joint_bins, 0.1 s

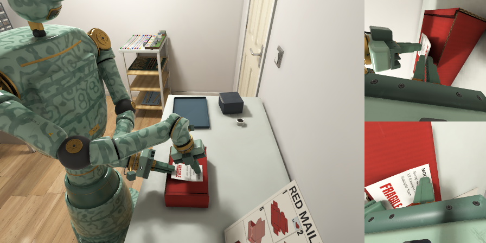R joints 71 5 -74 60 77 -86 -30, 608 -13 925, 32 10 -94, 89 31 34, 0. L joints 35 -12 -68 71 -15 -106 29, 519 -49 930, 90 30 -31, -29 -10 -95, 5. Torso joints 379. Base. Camera 767 -532 1552, -30 74 -60, 93 36 -3

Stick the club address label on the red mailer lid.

128 128 128 128 128 128 128 0 128 128 128 128 128 128 128 32 128 128 128 128
